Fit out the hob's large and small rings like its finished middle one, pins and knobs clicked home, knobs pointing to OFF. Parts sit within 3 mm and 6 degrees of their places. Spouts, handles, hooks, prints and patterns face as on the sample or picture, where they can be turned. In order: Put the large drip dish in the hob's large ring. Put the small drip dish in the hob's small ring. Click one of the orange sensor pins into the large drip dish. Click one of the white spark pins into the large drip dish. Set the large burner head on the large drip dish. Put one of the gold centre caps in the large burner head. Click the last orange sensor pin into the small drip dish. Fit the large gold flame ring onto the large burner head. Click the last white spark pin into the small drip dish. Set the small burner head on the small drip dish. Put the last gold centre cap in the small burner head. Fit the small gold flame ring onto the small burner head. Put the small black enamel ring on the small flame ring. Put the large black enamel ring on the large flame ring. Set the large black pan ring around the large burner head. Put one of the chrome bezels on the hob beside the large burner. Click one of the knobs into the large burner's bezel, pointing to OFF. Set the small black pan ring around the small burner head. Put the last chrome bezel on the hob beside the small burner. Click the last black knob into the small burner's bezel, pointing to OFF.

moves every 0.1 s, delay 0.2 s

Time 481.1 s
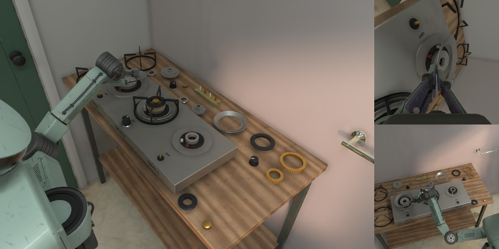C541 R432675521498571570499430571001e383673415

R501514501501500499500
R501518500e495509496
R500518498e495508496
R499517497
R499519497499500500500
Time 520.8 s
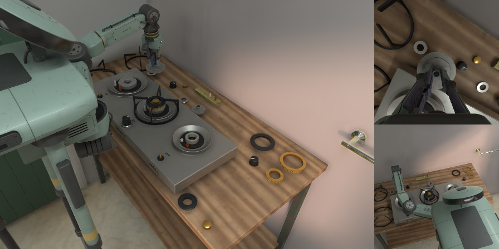C541 R459681573504599511593500464018e396641506

R466484464e462490475
R466485465e464493474
R465487464e464496472
R468490466e467498472
R474498473e474503478
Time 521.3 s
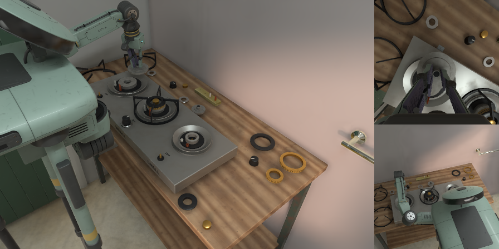C541 R441672554504599511593500464018e374636493

R483506482e482505485
R492509492
R497507497
R500504500
hold
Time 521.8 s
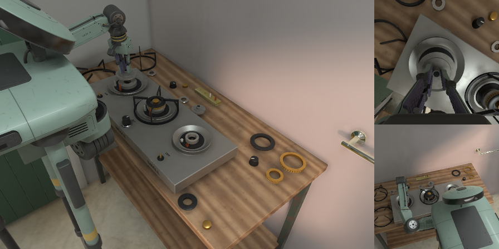C541 R431673543504599510593500464018e362637482

R500500500
hold
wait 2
R499505500
R499510499
R500511499
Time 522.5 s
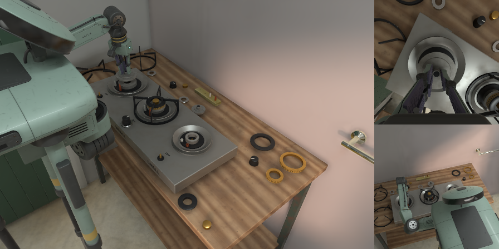C541 R431674543504599510593500464018e362638482

R500510500
R500510500501500500500
R500509500
R500505500
hold
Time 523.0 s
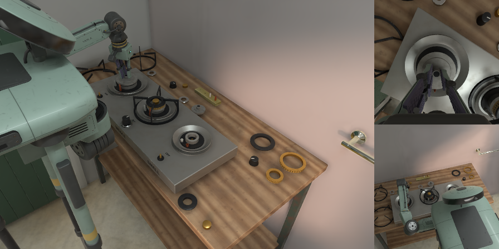C541 R431680543504599510593500464018e360641482

hold
R500500500500500500510
hold
hold
hold
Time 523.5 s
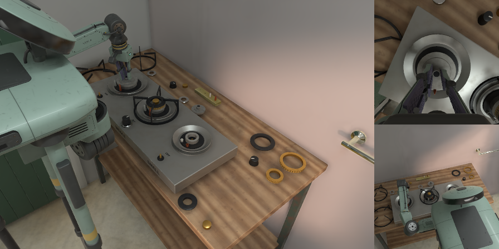C541 R431682543504599511593500464020e360642483

R500495500e501493498
R501485500
R511481503499505500500
R527485509499511500500
R540494513498515501514
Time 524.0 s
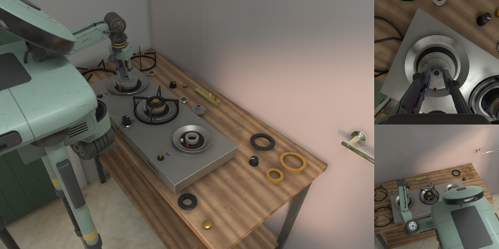C541 R431679543504599511593500464028e360640482

R545501514498518502500e537499530
R544504514499518501500e537499526
R544505515499517501500e539501525
R544506515499517501500e541503524
R545507515499518501500e543504522
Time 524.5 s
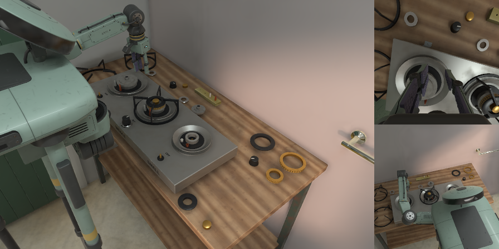C541 R449675549504600506581500442039e377639496

R545507515499518502500e545504519
R544506514500518502500e546503516
R544507515500518501500e547504513
R545508515500518501500e550506511
R541515514500516502500e546508507
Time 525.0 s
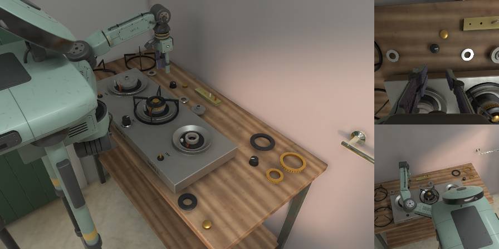C541 R476679558502600501555500416042e402640508

R536526513500514501500
R525533509501510501500
R511534505501505500500
R502527502
R499516500
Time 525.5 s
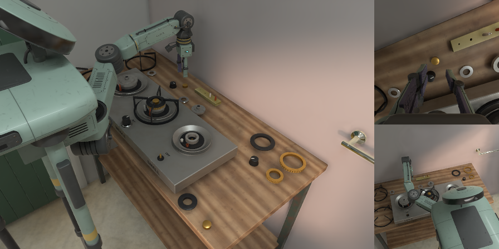C541 R496690565499600499529500404042e426646512

R500508500
hold
R499501500
hold
hold
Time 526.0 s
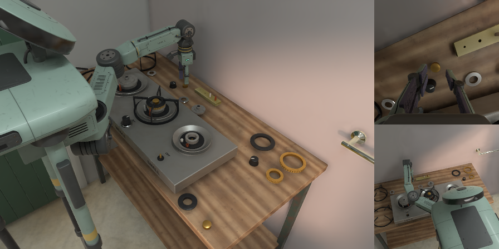C541 R497698565500600500528500404042e424651513

hold
R500510502e501502501
R501519503e500507501
R501519502e499507501
R500511500
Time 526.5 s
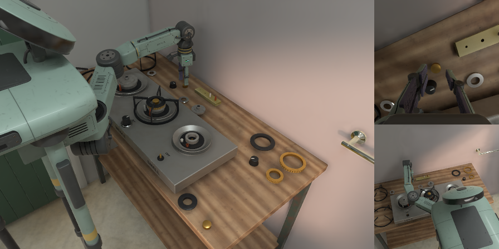C541 R497701566500600500528500404042e424651513

R499504500
hold
hold
R500500500500500500493
R500501500
hold
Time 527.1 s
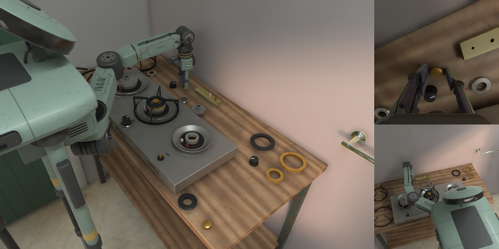C541 R497705566500600500528500404042e424654514

hold
R500500500500500500478
hold
hold
hold
